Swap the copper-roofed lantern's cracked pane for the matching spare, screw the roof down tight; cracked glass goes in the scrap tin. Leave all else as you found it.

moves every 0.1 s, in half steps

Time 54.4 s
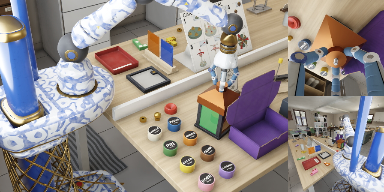C537 R578706550500600500573500431039t500473647i523513647m475514647e501617557

Rt500500499i498499500m502499500
Rt500510496i487493494m513493495
Rt500521491i476486486m525486487
Rt500528486i468481478m533482479
hold
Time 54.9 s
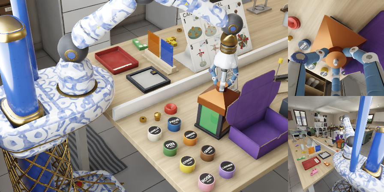C537 R578706550500600500573500431035t500475646i521511646m477514646e501617557

R500496498i469483480m532481480
R500486498t500525487
R500470498i469483479
R500448498
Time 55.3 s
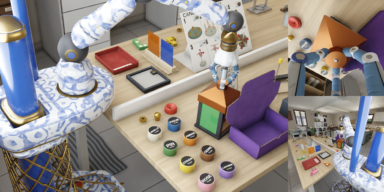C537 R578702550500600500573500431035t500475646i521511646m477514646e501617557

R500430500
R500418500
R500412500
R500406500t500525488i468484480
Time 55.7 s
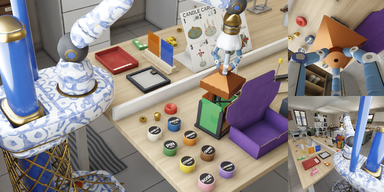C537 R578684550500600500573499432035t500475646i521511646m477514646e497613557

R497410506500502500500
R485432535
R467458567502504502500m531480479
R455480588500504502500
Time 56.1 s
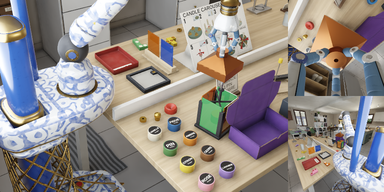C537 R573672560500600500571500430035t500475646i521512646m477514646e493610560

R453494594500504500500
R453506594500504500500
R453520592502504500500
R458542582502504500500
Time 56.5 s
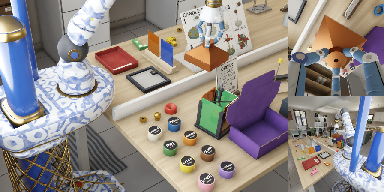C537 R563675579501600500569500428035t500475646i521512646m477514646e484603567

R465564567500504502500
R476584546500504502500
R485596527502504500500
R493600511502504500500e524516504
